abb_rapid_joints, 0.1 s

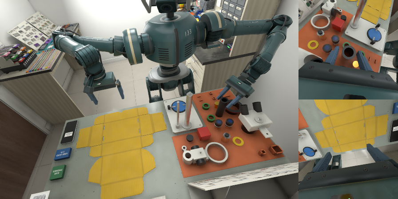R joints 1 109 15 123 -65 92 -144, 320 -358 246, 0 0 -100, 0 -100 0, 110. L joints 81 80 -97 129 -74 41 -40, 363 176 108, 18 -68 -71, -97 -25 0, 56. Torso joints 404. Base. Camera 775 -187 667, -69 0 -73, 15 98 -14
T_ROB_R: MoveAbsJ [0.9,109.0,15.2,123.3,-65.4,92.4,-143.8], vmax, fine, tool0;
T_ROB_R: g_MoveTo 110.0;
T_ROB_L: MoveAbsJ [81.4,80.1,-96.5,129.3,-73.8,40.6,-39.6], vmax, fine, tool0;
T_ROB_L: g_MoveTo 55.9;
Set_torso [404.0];
Set_base [0.0,0.0,0.0];

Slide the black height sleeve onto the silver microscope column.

T_ROB_L: MoveAbsJ [81.3,80.0,-96.4,129.0,-73.0,40.8,-40.0], vmax, fine, tool0;
T_ROB_L: g_MoveTo 15.9;
